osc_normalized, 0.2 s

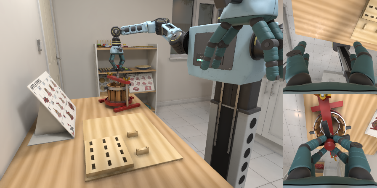R 276 -624 1060, 0 0 -100, 100 -6 0, 15, tips 18 -15 131, 19 16 131, -19 16 131, -19 -16 131. L 409 291 1167, 0 0 -100, 0 -100 0, 112, tips 19 66 131, 19 -66 131, -19 -66 131, -19 66 131. Base. Camera 747 483 1212, -49 -82 -28, -86 51 0

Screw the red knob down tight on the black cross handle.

[0.001, 0.000, 0.017, 0.001, 0.001, 0.696, 0.73, 0.000, 0.000, 0.000, 0.000, 0.000, 0.000, 0.000, 0.000, 0.000, 0.000, 0.000, 0.000, 0.000, 0.000, 0.000, 0.000, 0.000, 0.000, -1.00, 0.000, 0.000, 0.000, 0.000, 0.000, 0.000, 0.000, 0.000, 0.000, 0.000, 0.000, 0.000, 0.000, 0.000, 0.000]
